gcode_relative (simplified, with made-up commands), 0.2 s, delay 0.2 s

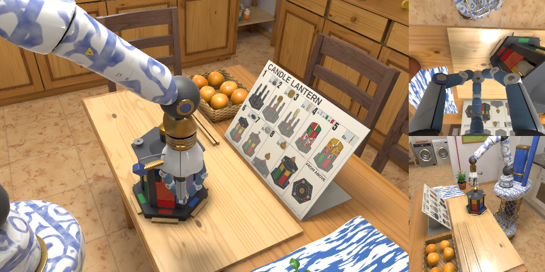R 388 -181 187, 3 0 -100, 80 60 2, 18, tips 0 -16 144, 16 10 145, -15 8 145. Base. Camera -13 -537 763, 63 48 -61, 62 -78 3

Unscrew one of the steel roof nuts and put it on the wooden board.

G91 G1 X-1.2 Y-1.4 Z-46.0 A0.2 B0.2 C-3.2 S3.6
